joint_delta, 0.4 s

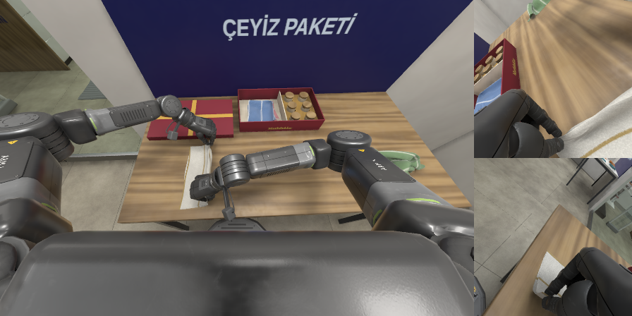R joints 60 16 -97 117 49 -54 13, 213 110 52, 0 0 -100, -6 100 0, 0, tips 14 39 125, 17 52 126, 7 45 63, -10 43 56, -22 41 51. L joints 74 42 -96 87 109 -46 -55, 456 121 52, 0 0 -100, -6 100 0, 0, tips 14 -40 125, 18 -54 126, 6 -45 62, -10 -43 56, -22 -42 51. Torso joints 342. Base. Head 0 60. Camera 64 1 616, 49 0 -87, 0 -100 0

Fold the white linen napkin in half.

R483531484499484527480500t503524490i504477490m500500501r500500500l500500500 L479470496478482523505500t503476490i503523490m500500500r500500500l501501500 B500500500
